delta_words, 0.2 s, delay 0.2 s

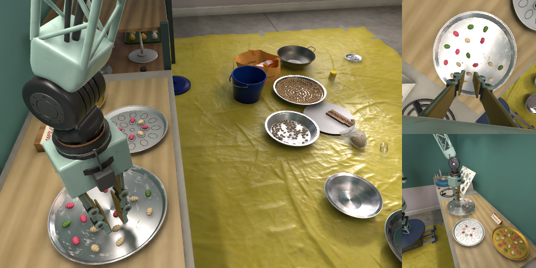R -196 591 367, 0 100 1, 78 0 63, 28. Camera 658, 0 68 73, 100 0 0

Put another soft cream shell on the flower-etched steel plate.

R down 12 away 1 cw 1
